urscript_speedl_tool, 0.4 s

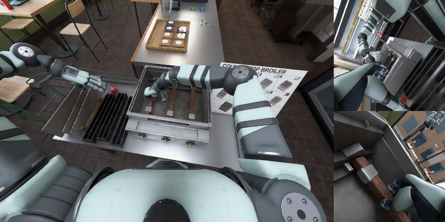R -93 557 394, 1 100 5, -99 0 12, 18, tips 12 23 104, 17 53 105, 3 53 106, -10 53 102. L -333 391 334, 11 98 16, -98 9 16, 81, tips 13 10 103, 18 -89 104, 3 -89 105, -11 -90 102. Base. Head 0 60. Camera 1387, 0 87 49, 100 0 0

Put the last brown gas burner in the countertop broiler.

speedl(in_tool([0.000, 0.000, 0.035, 0.00, 0.00, 0.00]), a=5) # right
rq_move(248) # right
set_thumb([0.000, 0.000, 0.000]) # right
set_index([0.000, 0.000, 0.000]) # right
set_middle([0.000, 0.000, 0.000]) # right
set_ring([0.000, 0.000, 0.000]) # right
speedl(in_tool([0.000, 0.000, 0.000, 0.00, 0.00, 0.00]), a=5) # left
rq_move(0) # left
set_thumb([0.000, 0.000, 0.000]) # left
set_index([0.000, 0.000, 0.000]) # left
set_middle([0.000, 0.000, 0.000]) # left
set_ring([0.000, 0.000, 0.000]) # left
set_base([0.000, 0.000, 0.000])
set_head([0.00, 0.00])
